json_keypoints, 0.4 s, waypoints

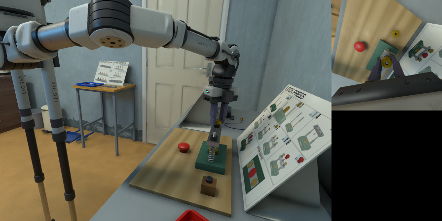R 776 358 138, 0 0 -100, 61 79 0, 28. Base. Camera 901 -260 352, -46 84 -29, 87 49 4
{"arm": {"points": [776.1, 357.9, 258.1, 761.1, 338.7, 138.1, 790.8, 376.8, 138.0]}, "base": [0.0, 0.0, 0.000]}

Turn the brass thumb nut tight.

{"arm": {"points": [776.8, 358.1, 258.3, 763.4, 344.1, 138.3, 789.9, 371.9, 138.3]}}
